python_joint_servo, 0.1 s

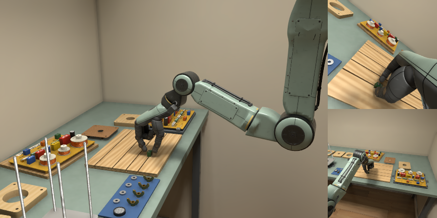R joints 3 -7 120 4 -76 -6, 519 7 44, 0 0 -100, 100 5 0, 7, tips 19 38 149, 21 74 150, 8 52 89, -13 49 80. Torso joints 669. Camera 57 906 503, 39 -87 -30, -91 -41 -1
arm.servo_j([0.057, -0.120, 2.092, 0.063, -1.329, -0.098])
arm.gripper.move(0.007)
arm.move_thumb(0.019, 0.038, 0.149)
arm.move_index(0.021, 0.074, 0.150)
arm.move_middle(0.008, 0.052, 0.089)
arm.move_ring(-0.013, 0.049, 0.080)
torso.move(0.669)

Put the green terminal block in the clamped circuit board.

arm.servo_j([0.058, -0.127, 2.072, 0.064, -1.300, -0.100])
